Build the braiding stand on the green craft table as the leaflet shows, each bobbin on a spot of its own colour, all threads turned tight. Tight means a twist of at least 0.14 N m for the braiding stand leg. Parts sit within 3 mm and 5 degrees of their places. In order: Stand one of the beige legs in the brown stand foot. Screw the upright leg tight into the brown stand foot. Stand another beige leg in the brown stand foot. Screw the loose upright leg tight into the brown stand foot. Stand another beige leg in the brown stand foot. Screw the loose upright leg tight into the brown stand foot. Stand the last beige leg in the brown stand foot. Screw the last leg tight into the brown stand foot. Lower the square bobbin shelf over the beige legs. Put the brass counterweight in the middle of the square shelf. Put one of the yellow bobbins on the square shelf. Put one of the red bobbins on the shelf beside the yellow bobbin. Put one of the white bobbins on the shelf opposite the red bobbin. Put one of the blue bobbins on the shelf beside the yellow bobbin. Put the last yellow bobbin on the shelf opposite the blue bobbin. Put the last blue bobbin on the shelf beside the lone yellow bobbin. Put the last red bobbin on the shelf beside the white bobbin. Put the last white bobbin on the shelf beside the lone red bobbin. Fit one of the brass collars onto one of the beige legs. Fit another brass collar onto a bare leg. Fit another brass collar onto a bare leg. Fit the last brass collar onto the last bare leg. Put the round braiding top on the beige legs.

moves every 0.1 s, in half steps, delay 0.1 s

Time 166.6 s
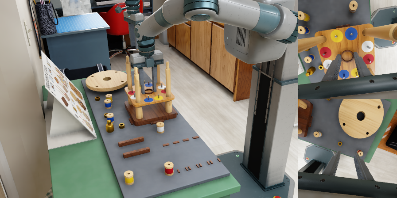C528 R477637642500600499449500586045e503574723 L492659558500600500595500530042e538552497

L503506498
hold
L503498498
hold
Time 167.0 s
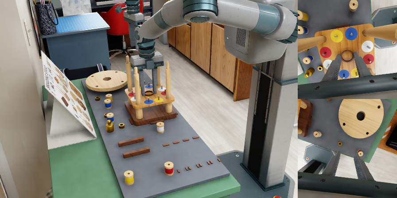C528 R477637643500600499449501586045e503574723 L492661558500600500595500530042e537553497

hold
L502498499500500500512
hold
hold
hold
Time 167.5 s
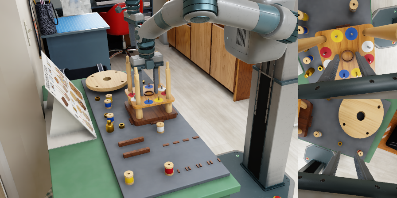C528 R477637643500600499449500586045e503574723 L492661558500600500595500530054e537554497

L502488499
L502468499
L491442495500502500500e511474501
L473422488500506500500e511470504
L451422483500516500500
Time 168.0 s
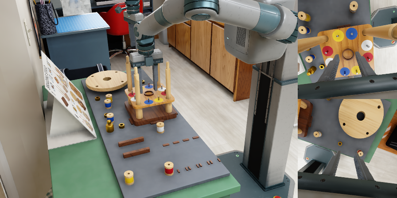C528 R477637642500600499449501586045e503574723 L492657558500600500596500530054e538552497

L430438476500528500500
L412460470500538500497
L399480462500544500500
L396498452501548502500
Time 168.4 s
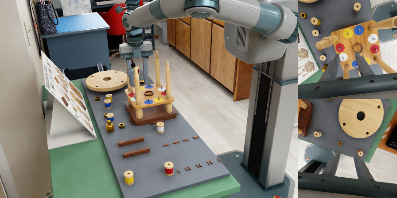C528 R477637643500600499449500586045e503574723 L480647554500600500599500515051e538550498

L400510441501548502500
L412522430500548503500
L423532418500548503500
L437540410498548501496e483562501
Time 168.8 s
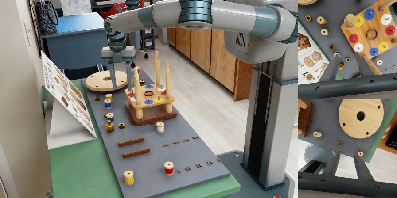C528 R477637642500600499449500586045e503574723 L464648545501600500599499489051e534560499

L447548404498548501500e486564496
L458554408498546501500e489558496
L466558418500540503500e489564493
L474560434500530503500e490560497
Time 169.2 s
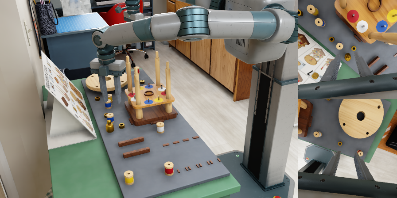C528 R477637642500600499449500586045e504574723 L456655533501600500594499466047e532569498

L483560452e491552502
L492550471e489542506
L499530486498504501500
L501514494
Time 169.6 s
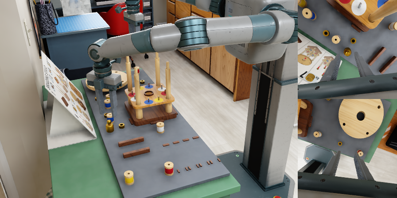C528 R477637642500600499449500586045e504574723 L452664524500600500589500455047e531577497

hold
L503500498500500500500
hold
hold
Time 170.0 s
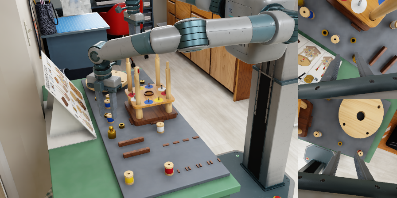C528 R477637643500600499449501586045e504574724 L452666523500600500589500454047e531578497

L506490485
L512484470
L519482447
L522486431
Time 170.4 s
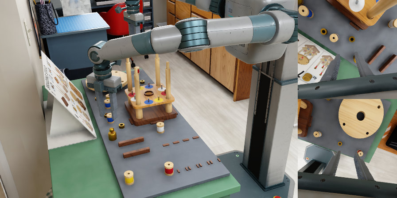C528 R477637643500600499449501586045e504574723 L452666522500600500589500454047e532577496

L522500434
L518510448
L512514470
L508508484
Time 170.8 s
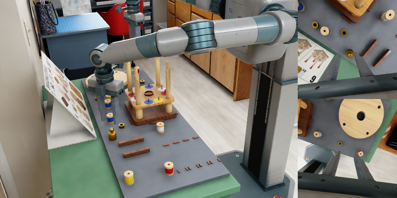C528 R477637642500600499449500586045e504574723 L455665511500600500589500454047e535577490

hold
hold
hold
L505510493
L504524489501502502500
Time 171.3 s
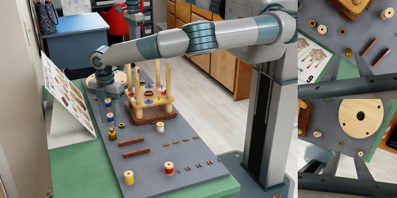C528 R477637643500600499449501586045e504574724 L455666510500600500589500454047e536578489

L504536489
L504540492
L503542495500500500500
L503542498
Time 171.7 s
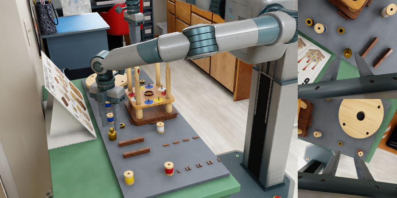C528 R477637642500600499449500586045e504574724 L456671509500600501588500453047e536581488

L502542499
L503540500
L503528500
hold
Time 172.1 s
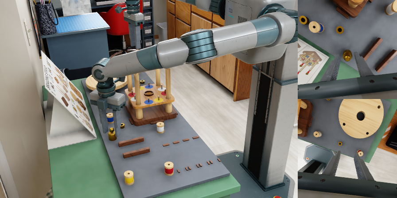C528 R477637643500600499449500586045e504574724 L455678509500600500588500453047e535585489

hold
hold
L504500499500500500460
L503500498500500500460
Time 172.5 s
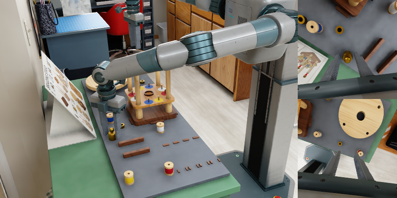C528 R477637642500600499449500586045e504574724 L455680509500600500588500453047e535586489

L503498498500500500464
hold
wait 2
L502478499
L503452500500498500500
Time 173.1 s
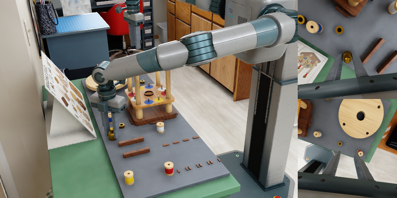C528 R477637643500600499449501586045e504574724 L456680509500600500588500453031e535586489

L503416508e501450504
L508390519
L511380543
L515386567
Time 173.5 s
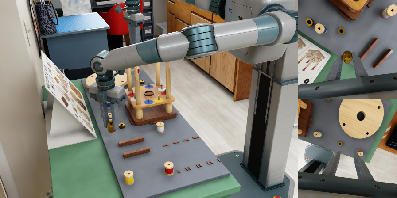C528 R477637642500600500449500586045e504574724 L456670509500600500589500454031e536580488

L520406594
L524426611
L528442623
L532450628
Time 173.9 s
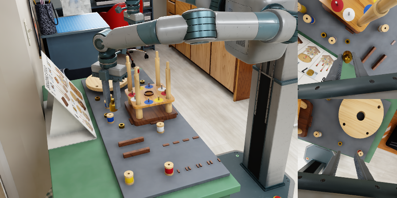C528 R477637642500600499449500586045e504574724 L458654525500600500589500454031e536569491

L546458627e490460539
L563464619e496456531
L586472603e507452515
R503498498501500502500 L605480585
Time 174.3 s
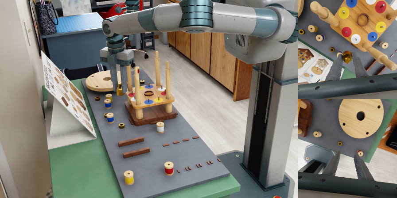C528 R477637643500600499449501586045e504574723 L465648544500600500589500454031e535562497

L618490565
L621502550
L607516536
L588528525
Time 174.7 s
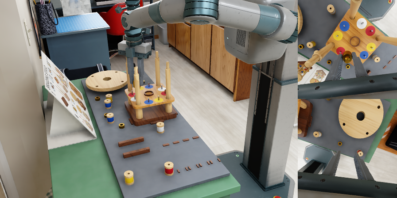C528 R477637642500600500449500586045e503574723 L483647555499600500589500454031e538555495

R503498500 L561540516
L539544510e494516499
L522534505
L511518501
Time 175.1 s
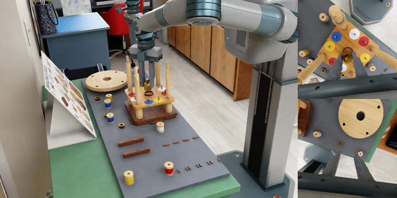C528 R477637643500600500449500586045e503574723 L492653558500600500589500454031e539555493

hold
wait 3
L502498499
L500502497
L500504497
